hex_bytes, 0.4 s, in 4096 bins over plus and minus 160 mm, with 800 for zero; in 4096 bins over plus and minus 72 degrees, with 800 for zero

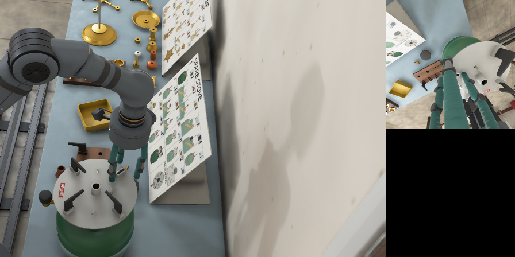R -21 1122 792, -5 100 -6, 30 -4 -95, 60. Camera 1391, 11 76 65, 99 -15 0

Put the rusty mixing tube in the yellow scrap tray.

7E580967B80080080087F
